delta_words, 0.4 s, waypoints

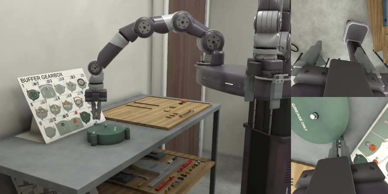R -216 402 1502, 0 100 0, -100 0 -7, 12. L 343 209 984, 0 100 0, -42 0 91, 94. Base. Camera 483, 0 20 98, 100 -1 0

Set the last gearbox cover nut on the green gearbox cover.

R down 9 tipaway 0 close 5 L left 1 tipaway 0 B500500500
